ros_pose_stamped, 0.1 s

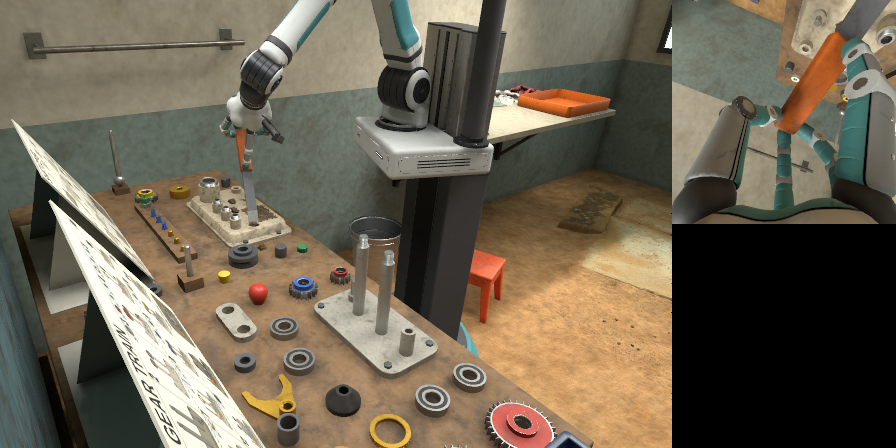R 505 45 221, 13 -71 -69, 94 -14 32, 21, tips 0 -17 144, 91 -29 144, 12 20 145, -9 12 144, -89 -29 145. Base. Camera 588 1258 572, -24 -86 -45, -97 25 4
pose: {position: {x: 0.5047, y: 0.0448, z: 0.2213}, orientation: {x: 0.735, y: 0.554, z: -0.176, w: 0.349}}
gripper: {position: 0.0210}
thumb: {thumb_x: 0.0000, thumb_y: -0.0168, thumb_z: 0.1439}
index: {index_x: 0.0912, index_y: -0.0289, index_z: 0.1439}
middle: {middle_x: 0.0122, middle_y: 0.0202, middle_z: 0.1454}
ring: {ring_x: -0.0087, ring_y: 0.0123, ring_z: 0.1441}
little: {little_x: -0.0885, little_y: -0.0291, little_z: 0.1448}
base: {forward: 0.0000, left: 0.0000, turn_left: 0.000}

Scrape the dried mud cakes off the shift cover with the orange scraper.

pose: {position: {x: 0.5036, y: 0.0717, z: 0.2202}, orientation: {x: 0.733, y: 0.562, z: -0.168, w: 0.344}}
gripper: {position: 0.0065}
thumb: {thumb_x: 0.0010, thumb_y: 0.0078, thumb_z: 0.1262}
index: {index_x: 0.0889, index_y: -0.0290, index_z: 0.1450}
middle: {middle_x: -0.0138, middle_y: -0.0148, middle_z: 0.1054}
ring: {ring_x: 0.0096, ring_y: 0.0068, ring_z: 0.1344}
little: {little_x: -0.0886, little_y: -0.0292, little_z: 0.1447}
